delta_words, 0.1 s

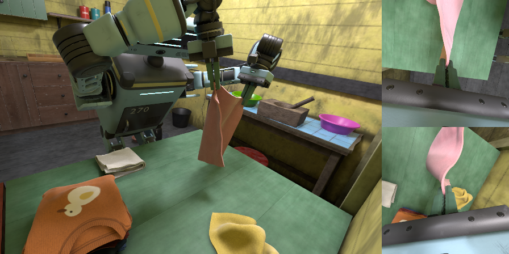R 80 97 520, 29 96 0, 94 -28 -21, 3. L 214 171 659, -28 94 -22, -60 1 80, 3. Base. Camera 1203, 5 41 91, 99 -12 0

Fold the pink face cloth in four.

R left 1 down 9 away 9 tipaway 2 cw 6 tipleft 2 open 2 L right 6 up 7 away 11 tipaway 2 ccw 1 tipright 3 close 3 B500500500
